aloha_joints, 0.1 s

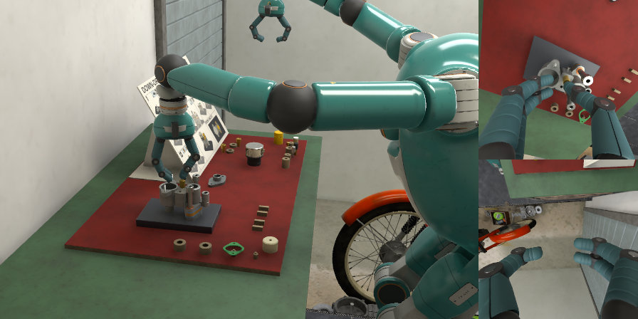R joints 111 85 -60 57 90 -113 -2, 540 -526 298, 1 0 -100, 100 1 1, 42, tips 0 -30 129, 12 29 130, -12 29 130. L joints 106 54 -68 63 -90 94 -125, 642 241 126, 0 0 -100, -93 -38 0, 15, tips 0 17 146, 12 -15 147, -12 -16 147. Torso joints 393. Base. Camera 304 1259 610, 17 -91 -39, -98 -19 2
[1.846, 0.945, -1.188, 1.100, -1.579, 1.635, -2.190, 0.12, 0.000, 0.017, 0.146, 0.012, -0.015, 0.147, -0.012, -0.016, 0.147, 1.946, 1.486, -1.051, 0.991, 1.572, -1.964, -0.027, 0.34, 0.000, -0.030, 0.129, 0.012, 0.029, 0.130, -0.012, 0.029, 0.130, 0.393, 0.000, 0.000, 0.000]

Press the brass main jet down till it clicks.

[1.839, 0.944, -1.189, 1.102, -1.581, 1.628, -2.191, 0.12, 0.000, 0.017, 0.146, 0.012, -0.015, 0.147, -0.012, -0.015, 0.146, 1.946, 1.485, -1.051, 0.990, 1.572, -1.964, -0.027, 0.33, 0.000, -0.030, 0.129, 0.012, 0.029, 0.130, -0.012, 0.029, 0.130, 0.393, 0.000, 0.000, 0.000]
